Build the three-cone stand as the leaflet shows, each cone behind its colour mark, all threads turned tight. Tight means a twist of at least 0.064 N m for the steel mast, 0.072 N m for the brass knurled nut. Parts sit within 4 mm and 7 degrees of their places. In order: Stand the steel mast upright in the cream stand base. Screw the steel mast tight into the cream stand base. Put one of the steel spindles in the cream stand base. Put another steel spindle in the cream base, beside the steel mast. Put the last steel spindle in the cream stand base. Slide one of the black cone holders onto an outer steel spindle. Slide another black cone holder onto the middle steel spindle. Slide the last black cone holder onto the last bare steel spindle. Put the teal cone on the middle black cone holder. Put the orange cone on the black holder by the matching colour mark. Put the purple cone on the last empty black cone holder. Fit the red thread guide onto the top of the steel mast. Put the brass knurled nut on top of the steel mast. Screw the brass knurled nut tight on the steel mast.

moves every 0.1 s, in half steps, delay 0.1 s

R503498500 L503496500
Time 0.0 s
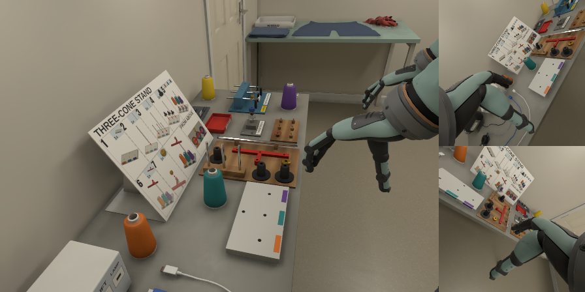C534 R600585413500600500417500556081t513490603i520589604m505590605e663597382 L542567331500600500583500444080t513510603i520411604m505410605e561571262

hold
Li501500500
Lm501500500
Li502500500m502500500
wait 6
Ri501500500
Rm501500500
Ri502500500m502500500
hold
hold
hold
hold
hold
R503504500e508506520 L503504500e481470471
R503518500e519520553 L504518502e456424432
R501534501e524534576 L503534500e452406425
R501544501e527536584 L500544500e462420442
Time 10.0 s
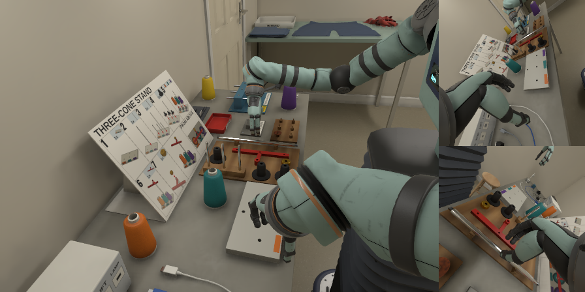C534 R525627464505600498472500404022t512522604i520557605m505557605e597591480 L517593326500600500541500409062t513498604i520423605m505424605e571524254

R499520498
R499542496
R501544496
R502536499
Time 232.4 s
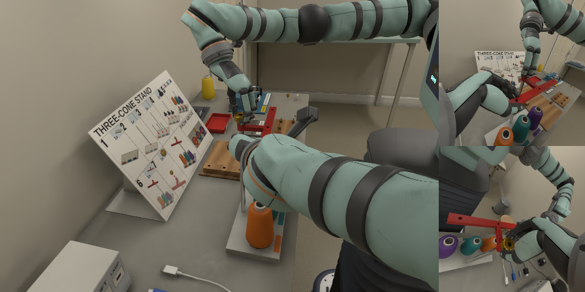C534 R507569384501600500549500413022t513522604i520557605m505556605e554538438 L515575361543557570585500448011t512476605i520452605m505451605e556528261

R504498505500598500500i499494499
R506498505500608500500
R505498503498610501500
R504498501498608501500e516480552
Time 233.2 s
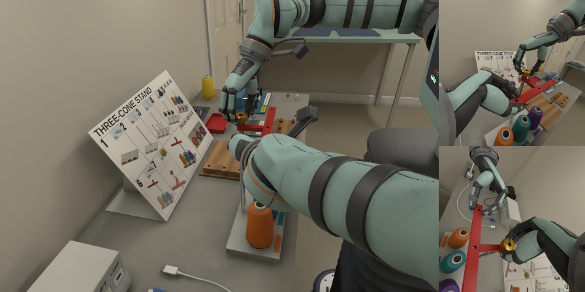C534 R508570384501600500414501448021t512522604i520556605m505556606e559534464 L515575361543557570585500448011t512476605i520453605m505451605e556528260

R504496499501610502500
R502498499501610502500
R502496501502610499500
R502496501502610499500t506512497m500493497
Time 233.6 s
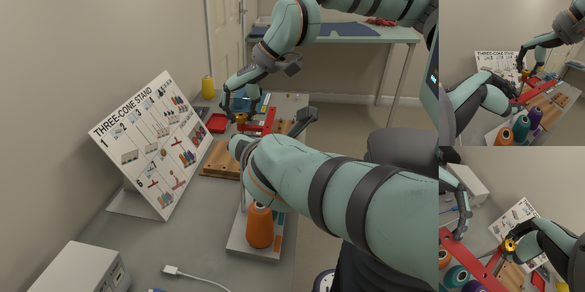C534 R508570384501600499404501528021t509523604i520556605m505556606e557519451 L515575361543557570585500448011t512476605i520452605m505451605e556528261

R502496501502610501500
R502494499502610501500t510511498e515476378
R501492498502586501500e510504407
R499494498502542501500 Lt501490498m500505498
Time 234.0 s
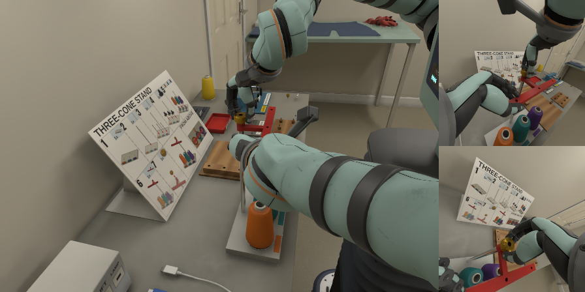C534 R508570384501600499453501588020t508523604i520556605m506555605e559509427 L515575361542557570585500448011t512476605i520452605m505451605e556528261

R500494500 Lt501489497i499504498m500506497
Rt510512497i499494498 Lt501491498i499503499
Lt501493498m500505498
Rt505506499i499497499m500497499 Lt500496499i500501500m500502499
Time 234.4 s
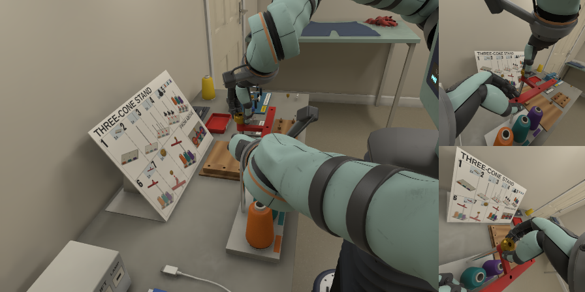C534 R508570384500600499462501592021t509523604i520556605m506556605e560510422 L515574361542557570585500448011t512475605i519452605m505451605e556528261

Rt499500500i500500501m500500501 Lt500499500i501500500m500500501
Rt497499500i500501500m500501500 Lt500501500i500499500m500499500
Rt497499500i500502500m500501500 Lt500502500i500498500m500498500
Rt499498499i500502499m500502499 Lt500502500i500497500m500498499
Rt499497499i500503500m500502499 Lt500503500i500496500m500497500
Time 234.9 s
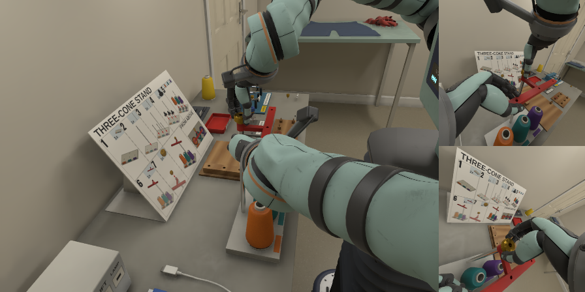C534 R508569384500600500462500593024t509521605i520558606m506558606e560510421 L515574361543557570585500448014t512477605i520451605m505450605e556528261

Rt501492500i500508500m500508499 Lt500507500i500488500m500490500
Rt503493500i500507500m500507500 Lt500508500i500487500m500488500
Rm500505500 Lt501505500
Rt503498500
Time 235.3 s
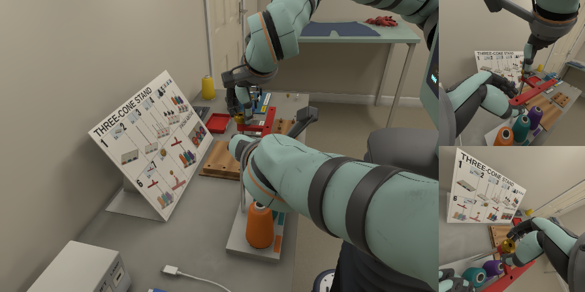C534 R507569384500600500462500593037t510515604i520564605m506564605e560510421 L515575361543557570585500448029t512483605i520441605m505441605e556528261

hold
hold
R503498503500476500500 L498490494
R503498503500434500500 L489478478
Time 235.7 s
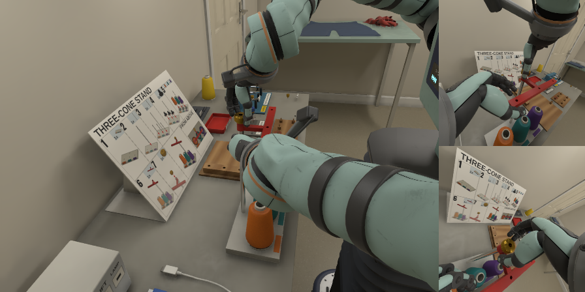C534 R507569384500600500460500592040t512513604i520566605m506566605e560510421 L515574361543557570585500448036t513485605i520436605m505436605e556528261

R505482503498430501500 L482470460e523498487
R505458503498464501500 L477468444e530506482
R509448508500488500500 L480474433e535518479
R518452518500492500500 L486484427e539532476
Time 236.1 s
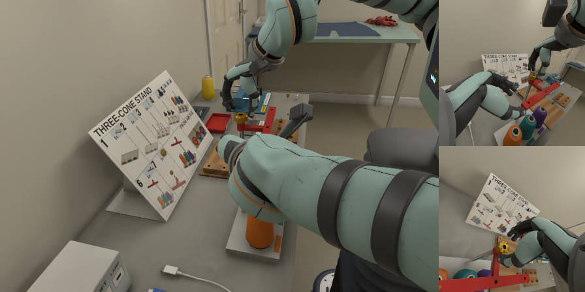C534 R508564384500600499429501570040t512513604i520566605m506566605e559509433 L510569351543558570585500448036t513485605i520436605m505436605e561527258

R528460531500488500500 L489492430e532538480
R543474554500480500500 L493494444e526538484
R558486574499474498500 L497494461e516530491
R563490583499470498500 L499496484e507516496
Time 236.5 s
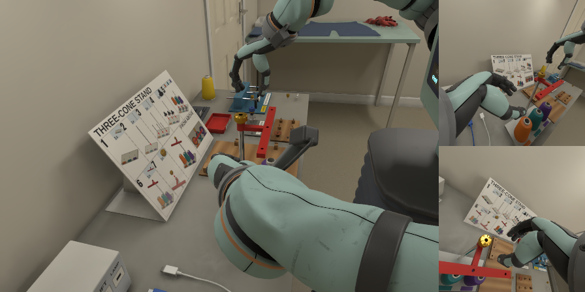C534 R515557393500600500421500561040t512513604i520566605m506566605e561503445 L508568336543557570585500448036t513485605i520436605m505436605e568533253

R562492580500472500500 L502496499e503508497
R552492562502478499500
R537496541501484498500e521516556
R519498521501492498500e511514530
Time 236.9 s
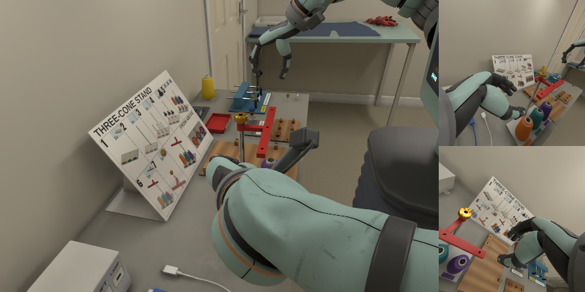C534 R527556408499600499410500544040t512513604i520566605m506566605e568503468 L507567335543557570585500448036t513485605i520436605m505436605e570535253

Re503506510
L502496499
hold
hold
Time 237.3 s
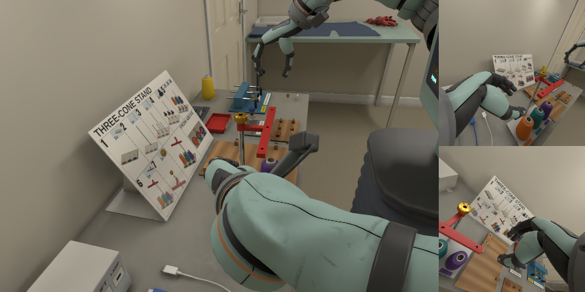C534 R528556409500600500409500542040t512513604i520566605m506566605e570504471 L507568334543557570585500448036t513485605i520436605m505436605e570535253

hold
hold
hold
hold
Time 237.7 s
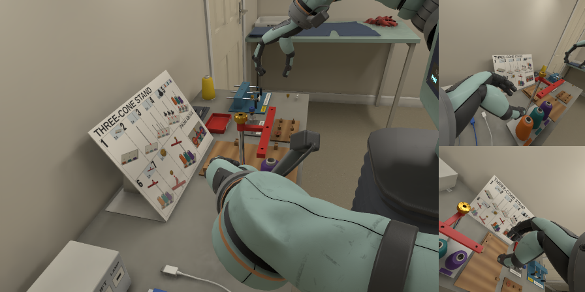C534 R528556409500600500409500542040t512513604i520566605m506566605e570504471 L507567335543557570585500448036t513485605i520436605m505436605e570535253

hold
hold
hold
hold
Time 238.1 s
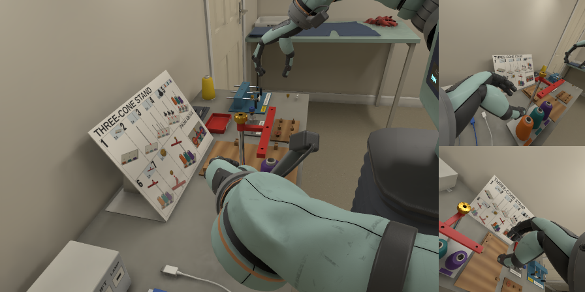C534 R528556409500600500409500542040t512513604i520566605m506566605e570504471 L507568335543557570585500448036t513485605i520436605m505436605e570535253

hold
hold
hold
hold
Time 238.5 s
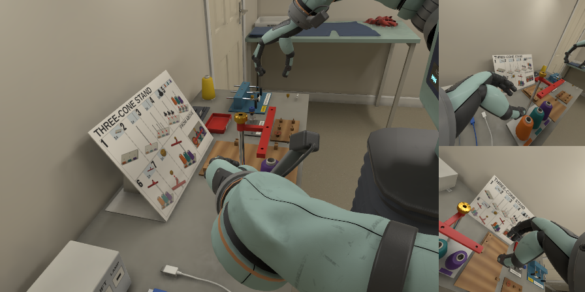C534 R528556409500600500409500542040t512513604i520566605m506566605e570504471 L507567335543557570585500448036t513485605i520436605m505436605e570535253

done
